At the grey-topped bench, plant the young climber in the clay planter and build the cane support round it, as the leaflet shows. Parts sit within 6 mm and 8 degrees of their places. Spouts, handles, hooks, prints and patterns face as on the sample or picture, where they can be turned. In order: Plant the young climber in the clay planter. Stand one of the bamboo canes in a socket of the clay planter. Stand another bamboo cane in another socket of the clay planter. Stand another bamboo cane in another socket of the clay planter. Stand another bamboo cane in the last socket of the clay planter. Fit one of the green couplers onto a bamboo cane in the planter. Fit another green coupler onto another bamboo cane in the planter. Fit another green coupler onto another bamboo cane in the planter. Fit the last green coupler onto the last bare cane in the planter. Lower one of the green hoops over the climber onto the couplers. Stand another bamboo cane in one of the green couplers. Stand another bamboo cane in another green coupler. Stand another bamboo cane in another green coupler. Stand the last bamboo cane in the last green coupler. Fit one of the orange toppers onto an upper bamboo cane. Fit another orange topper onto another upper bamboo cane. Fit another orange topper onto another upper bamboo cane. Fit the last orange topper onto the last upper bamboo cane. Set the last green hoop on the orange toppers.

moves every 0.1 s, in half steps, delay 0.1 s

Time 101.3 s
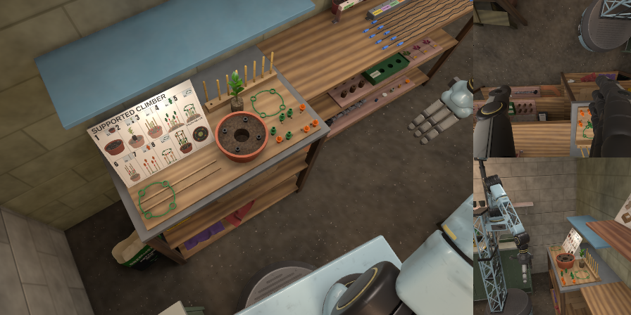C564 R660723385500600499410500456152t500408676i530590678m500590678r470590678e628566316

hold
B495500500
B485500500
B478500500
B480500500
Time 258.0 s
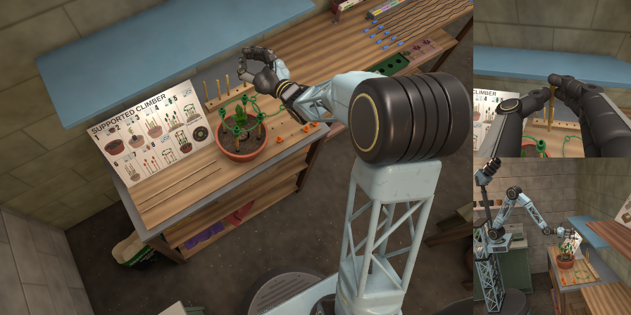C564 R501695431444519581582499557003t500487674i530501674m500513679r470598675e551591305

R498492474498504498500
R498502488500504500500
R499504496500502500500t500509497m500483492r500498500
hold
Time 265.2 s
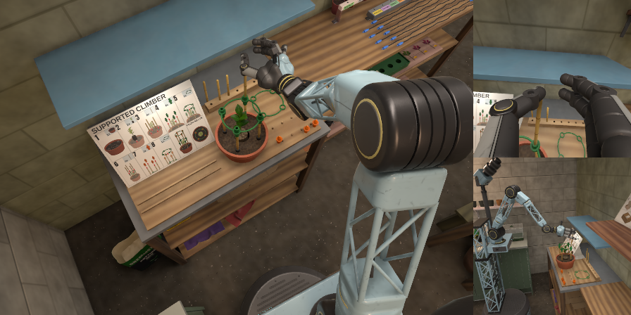C564 R506693435449521583585498553023t500476676i530523678m500523678r470622659e551590304

R500508488
R500506484t500499500
R498506484
R498508484
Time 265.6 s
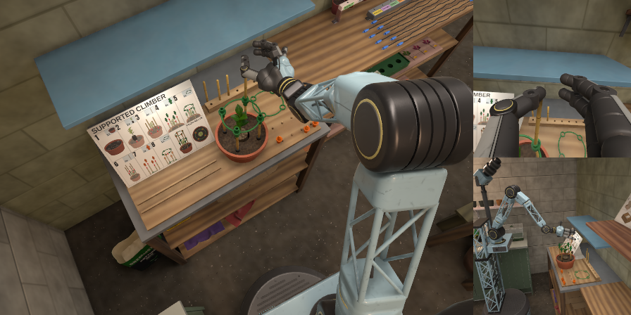C564 R506694432449521583585498553023t500476676i530523678m500523678r470622659e551589303

R498508484
R500508484
R498510484t500499500
R498518488
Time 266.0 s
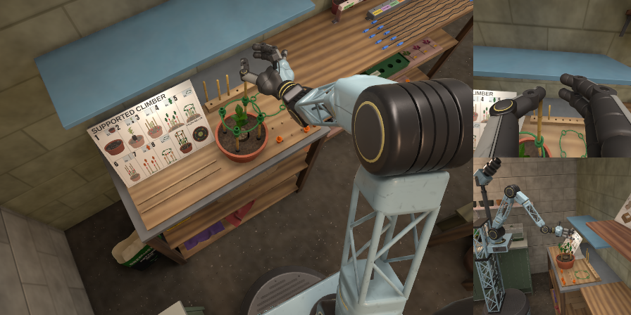C564 R506694429449521583585498553023t500476676i530523678m500523678r470622659e551588301

R499526492
R499532496
R500530498t500499500
R500522500
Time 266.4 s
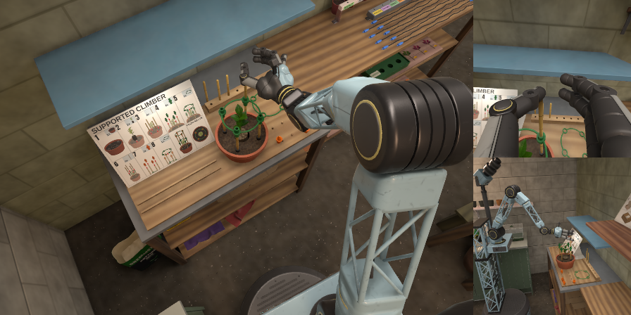C564 R506698428449520583585499553023t500476675i530523678m500523678r470622659e551590303

Rt500498501
hold
hold
R500508500t500501500i500499500m500499500r500503498
R500504500t500504499i500497499m500496499r500501499
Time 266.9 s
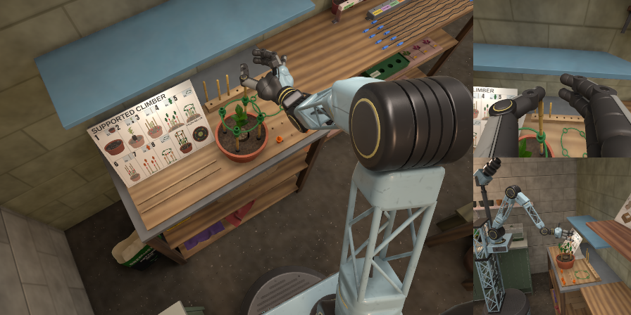C564 R506698428449521583585499553024t500475676i530523678m500522678r470623659e551590304

R500500500t500507498i500494498m500494498r500496503
R500494500t500500501i500499500m500501500r500502498
R502486500t500498501m500502501
R507478505t500496501
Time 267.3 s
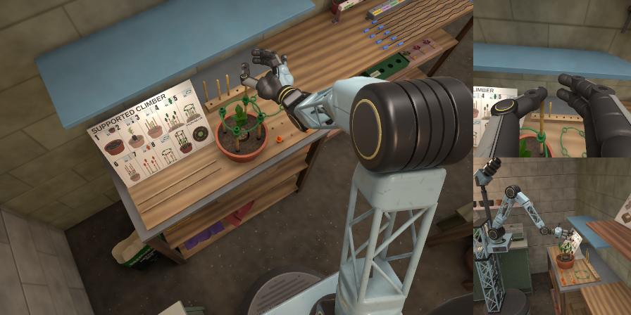C564 R506697428449521583585498553019t500478676i530520677m500521678r470623658e551589302

R523484521502496502500t500498500r500501499
R542502538502492502500
R551532555504488501500
R546552564505484503500
